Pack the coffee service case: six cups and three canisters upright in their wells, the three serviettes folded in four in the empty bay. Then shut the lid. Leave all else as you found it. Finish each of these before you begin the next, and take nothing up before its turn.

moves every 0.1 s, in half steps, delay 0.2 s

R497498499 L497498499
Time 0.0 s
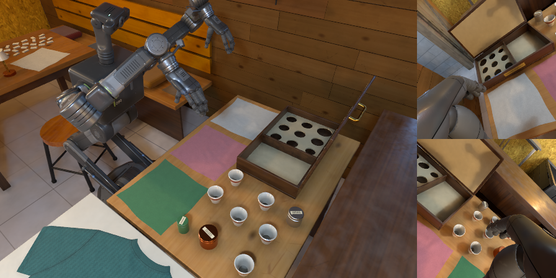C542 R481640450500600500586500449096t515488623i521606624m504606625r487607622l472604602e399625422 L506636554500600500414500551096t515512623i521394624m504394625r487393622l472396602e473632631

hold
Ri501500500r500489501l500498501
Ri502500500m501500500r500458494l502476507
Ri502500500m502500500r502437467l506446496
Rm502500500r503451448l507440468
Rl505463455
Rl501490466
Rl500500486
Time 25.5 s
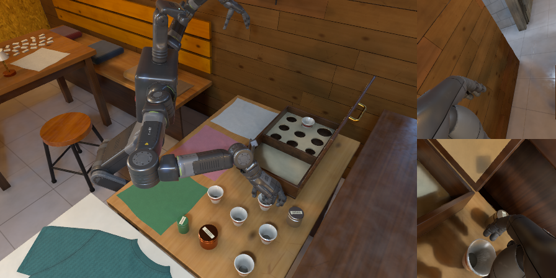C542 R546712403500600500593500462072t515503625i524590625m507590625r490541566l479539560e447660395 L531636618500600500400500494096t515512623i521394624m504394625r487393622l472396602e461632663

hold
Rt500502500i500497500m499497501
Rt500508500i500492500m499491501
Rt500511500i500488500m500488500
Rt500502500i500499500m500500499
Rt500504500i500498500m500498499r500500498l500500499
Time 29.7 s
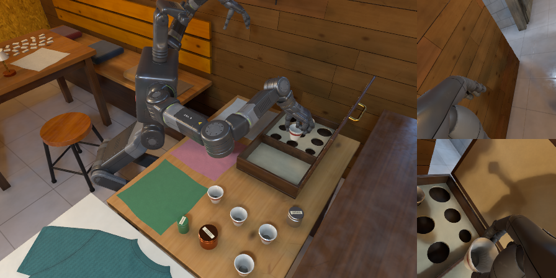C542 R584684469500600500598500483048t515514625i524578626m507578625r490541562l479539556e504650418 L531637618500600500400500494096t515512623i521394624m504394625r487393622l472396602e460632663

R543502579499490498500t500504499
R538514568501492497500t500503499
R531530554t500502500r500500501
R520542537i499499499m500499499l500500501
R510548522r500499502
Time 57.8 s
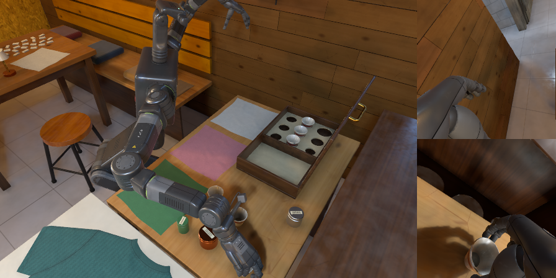C542 R522713344500600500574500432061t515509624i524586625m507585625r490540565l478539559e434664396 L531636617500600500400500494096t515512623i521394624m504394625r487393622l472396602e461632663

Rt500504500i500495500m500496500
Ri500499500m500499500r500500499
Rt500505500i500498500m500498500r500500497l501500498
hold
Rt500505500i500497500m500496500r500500497l501500497
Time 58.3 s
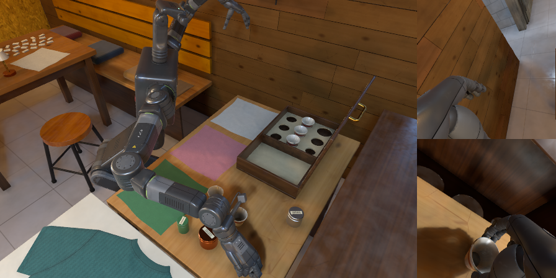C542 R522713344500600500574500432050t515514624i524579625m507579625r490540566l478540560e434664396 L531636617500600500400500494096t515512623i521394624m504394625r487393622l472396602e461632663

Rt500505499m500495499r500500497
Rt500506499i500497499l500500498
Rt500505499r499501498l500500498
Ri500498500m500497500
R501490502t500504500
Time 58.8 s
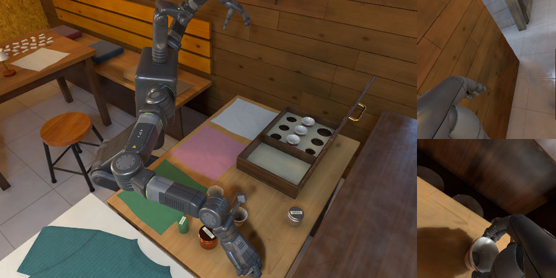C542 R522713344500600500574500432047t515515624i524577625m506578625r491540561l479540556e434664396 L531636617500600500400500494096t515512623i521394624m504394625r487393622l472396602e461632663

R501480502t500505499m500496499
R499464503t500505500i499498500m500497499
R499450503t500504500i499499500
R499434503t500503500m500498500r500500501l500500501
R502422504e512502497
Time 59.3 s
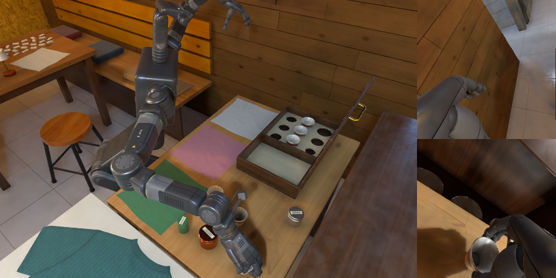C542 R522708344500600500574500432047t515515624i524577626m506578625r490541561l479540555e434664396 L531636617500600500400500494096t515512623i521394624m504394625r487393622l472396602e461632663

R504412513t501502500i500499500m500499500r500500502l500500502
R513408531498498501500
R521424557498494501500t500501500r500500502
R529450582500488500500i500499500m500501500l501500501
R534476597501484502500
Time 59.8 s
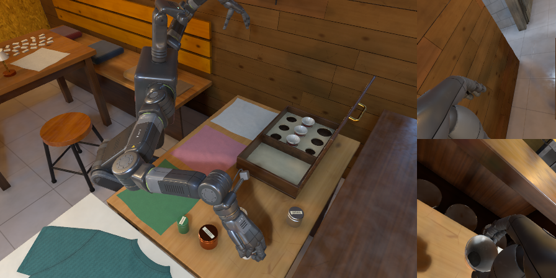C542 R524687350500600499575499434046t515516624i524578626m506576625r490541563l478540557e437663396 L531636617500600500400500494096t515512623i521394624m504394625r487393622l472396602e460632663

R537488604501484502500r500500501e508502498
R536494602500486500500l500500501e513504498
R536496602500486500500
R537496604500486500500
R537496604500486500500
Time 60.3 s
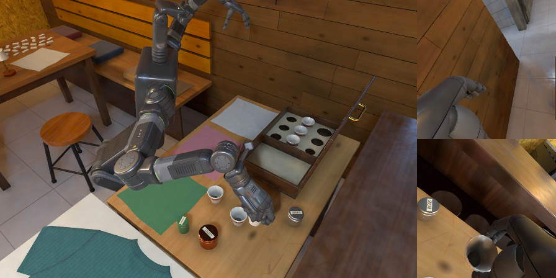C542 R532684375500600499583499444047t515516624i524578626m506577625r490541564l479540558e439663396 L531636617500600500400500494096t515512623i521394624m504394625r487393622l472396602e461632663

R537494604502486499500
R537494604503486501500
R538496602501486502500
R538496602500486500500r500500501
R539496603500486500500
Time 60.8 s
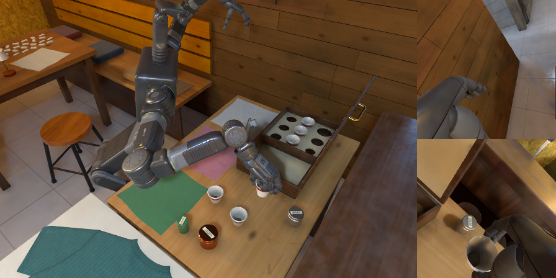C542 R541683398500600499588500453047t515516624i524578626m506577625r490541564l478540558e445660395 L531636618500600500400500494096t515512623i521394624m504394625r487393622l472396602e461632663

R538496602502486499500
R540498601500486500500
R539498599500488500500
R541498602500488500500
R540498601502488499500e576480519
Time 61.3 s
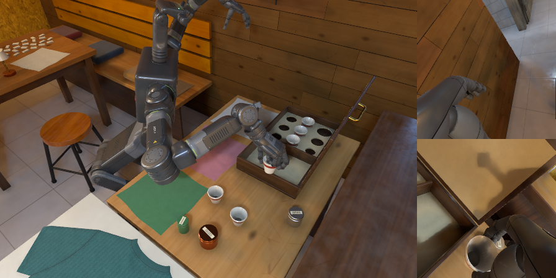C542 R551683424500600499593500464047t515516624i524578626m506577625r490541565l478540559e459657396 L531636618500600500400500494096t515512623i521394624m504394625r487393622l472396602e461632663

R541498598502488499500e574476524
R542496600500488500500
R541498598500490500500
R542500600500490500500
R544500599502490499500
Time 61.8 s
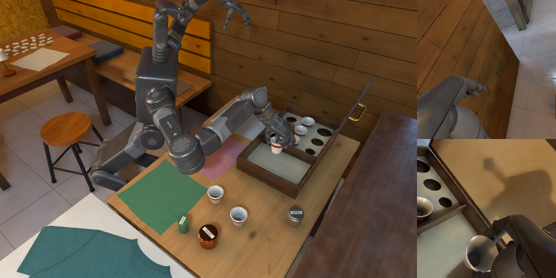C542 R562683449500600499596500474047t515516624i524578626m506577625r490541565l478540559e479652402 L531636618500600500400500494096t515512623i521394624m504394625r487393622l472396602e461632663

R543498597502490499500
R543498597502488499500
R541498598499488498500
R541500598499490498500e569486569
R542500600500490500500e564484571
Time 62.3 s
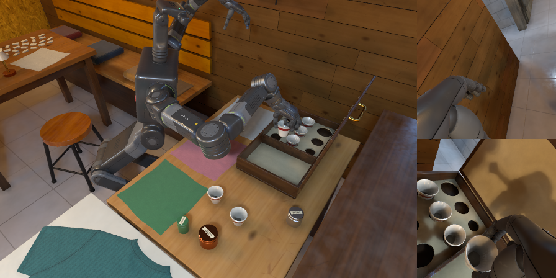C542 R573684474499600500598501483047t515516624i524578626m506577625r490541565l478540559e499649414 L531636618500600500400500494096t515512623i521394624m504394625r487393622l472396602e461632663

R543498597502490499500
R543498597502490499500
R542500595501490497500
R542500595499488498500
R539502590499488498500
